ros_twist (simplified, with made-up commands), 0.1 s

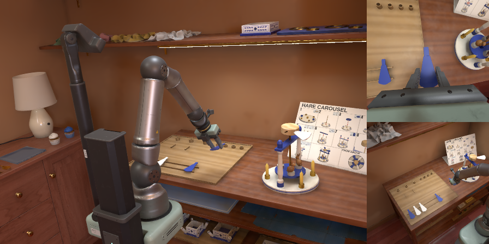R 503 -60 945, 42 -22 -88, -5 -98 22, 39. Camera -850 -786 1594, 79 53 -32, 52 -85 -10

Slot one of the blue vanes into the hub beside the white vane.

twist: {linear: {x: -0.036, y: -0.214, z: 0.094}, angular: {x: -0.17, y: 0.07, z: -0.04}}
gripper: {position: 0.000}
